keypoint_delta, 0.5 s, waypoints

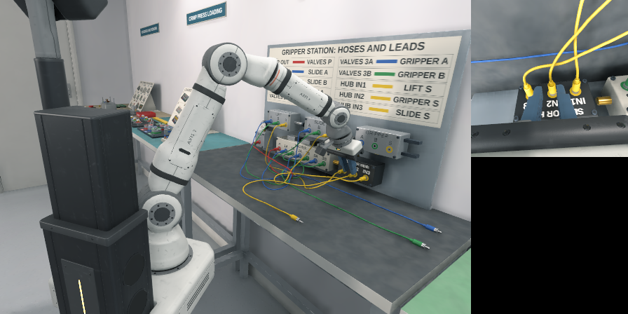R 394 321 919, 42 87 26, -53 0 85, 21. Base. Camera 408, 1 30 95, 100 -2 0

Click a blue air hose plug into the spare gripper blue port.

R465476432503499455531499467 B500500500
